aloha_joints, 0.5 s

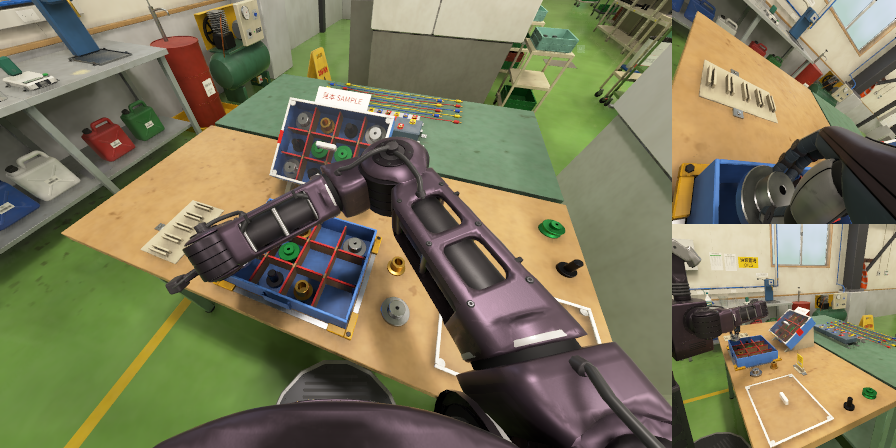R joints 91 -10 -103 106 43 -81 95, 384 222 100, 13 1 -99, 86 49 12, 29, tips 12 18 104, 20 59 105, 5 60 106, -8 36 47, -18 35 43. Torso joints 635. Base. Head 0 52. Camera 127 0 529, 62 0 -79, 0 -100 0
[1.588, -0.179, -1.793, 1.843, 0.747, -1.414, 1.651, 0.36, 0.012, 0.018, 0.104, 0.020, 0.059, 0.105, 0.005, 0.060, 0.106, -0.008, 0.036, 0.047, -0.018, 0.035, 0.043, 0.635, 0.000, 0.000, 0.000, 0.000, 0.907]

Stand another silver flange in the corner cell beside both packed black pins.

[1.482, -0.190, -1.844, 1.804, 0.644, -1.407, 1.653, 0.17, 0.014, 0.040, 0.098, 0.018, 0.050, 0.102, 0.004, 0.049, 0.101, -0.009, 0.036, 0.047, -0.018, 0.034, 0.043, 0.633, 0.000, 0.000, 0.000, 0.000, 0.905]
